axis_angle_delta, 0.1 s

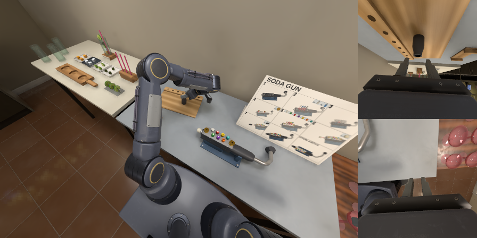R 267 -420 182, 0 0 -100, -1 -100 0, 20. L 537 315 90, 5 72 -69, -100 7 0, 45. Base. Head 33 54. Camera 34 39 620, 49 31 -81, 54 -84 0

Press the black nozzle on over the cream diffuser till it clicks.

right position: 0.0 0.0 0.0
left position: 0.1 0.0 -0.1
base: 0.0 0.0 0.0
